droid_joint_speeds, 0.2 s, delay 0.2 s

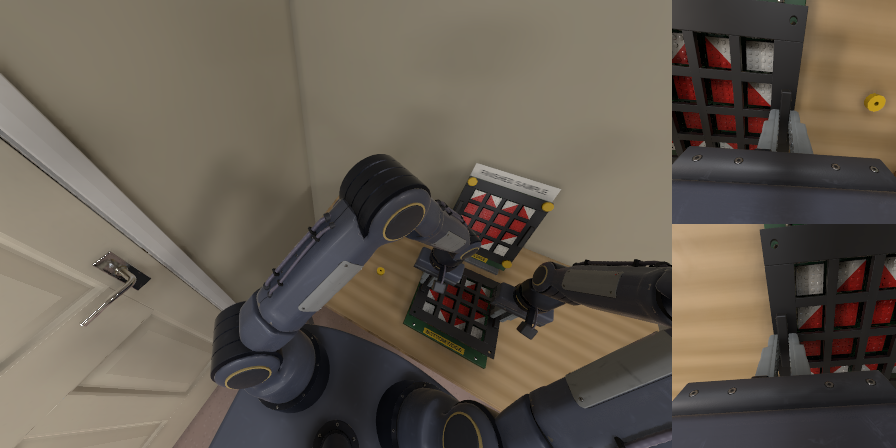R joints 0 28 -22 118 -18 30 5, 379 -318 880, 1 0 -100, 15 99 0, 12. L joints -48 62 -11 86 -8 47 40, 409 -121 880, 0 1 -100, 15 99 1, 12. Torso joints 541. Base. Camera 42 25 1546, 56 22 -80, 37 -93 0

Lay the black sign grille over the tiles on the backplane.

[0.00, 0.02, 0.00, 0.00, 0.00, -0.03, 0.00, 0.93, 0.01, 0.01, 0.00, 0.02, 0.00, -0.03, 0.00, 0.93, 0.000, 0.000, 0.000, 0.00]
